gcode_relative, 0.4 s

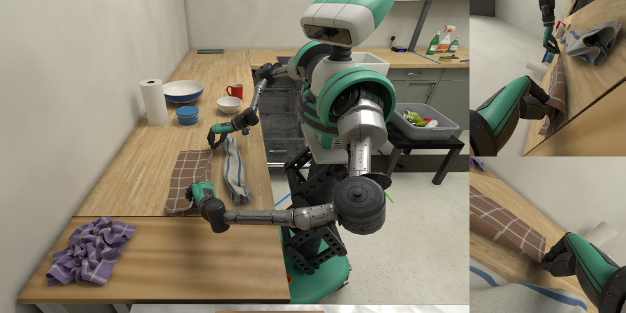R 460 -109 943, 38 0 -92, 92 1 38, 0, tips 13 39 125, 19 49 125, 3 49 126, -12 47 122, -28 49 109. L 478 250 951, 50 -37 -78, 0 90 -43, 0, tips 14 -41 125, 19 -52 126, 5 -49 125, -13 -47 121, -28 -49 109. Base. Camera 337 856 1557, 2 -82 -57, -100 -2 -1

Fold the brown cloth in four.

T1 G91 G1 X-0.3 Y-0.2 Z-5.2 A0.0 B0.4 C0.0 S0.0
T2 G91 G1 X-2.3 Y-0.4 Z-6.0
